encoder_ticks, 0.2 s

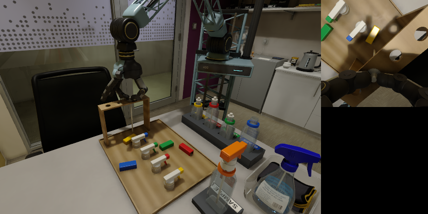R joints 24 42 -1 85 1 53 58, 751 -321 197, 0 0 -100, 11 -99 0, 7, tips 0 -17 157, 30 113 166, 0 13 159, -30 110 169. Torso joints 487. Base. Camera 1329 19 508, -84 -29 -47, -33 94 2
2324,2530,2035,3010,2062,2654,2706,7,0,-17,157,30,113,166,0,13,159,-30,110,169,487,0,0,2048

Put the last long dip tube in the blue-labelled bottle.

2325,2531,2035,3010,2063,2654,2706,0,0,-12,155,30,105,171,0,7,156,-30,108,170,487,0,0,2048
